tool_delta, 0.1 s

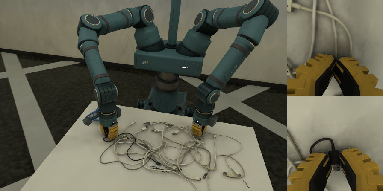R -122 598 645, 0 100 -1, -71 1 70, 13. L 257 600 671, 1 100 1, 69 -1 73, 0. Camera 611, 2 53 85, 100 -3 0

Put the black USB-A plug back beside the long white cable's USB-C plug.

R501499503500500500497 L500497506501500500500
